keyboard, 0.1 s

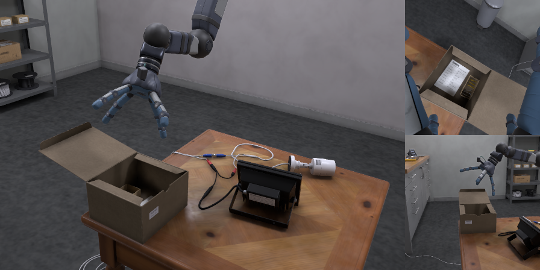R -161 423 894, -20 78 -59, -76 26 60, 150, tips 0 -112 127, 115 0 129, 0 113 130, -114 0 129. Camera 678, 2 44 90, 100 -4 0

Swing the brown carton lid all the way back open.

esc
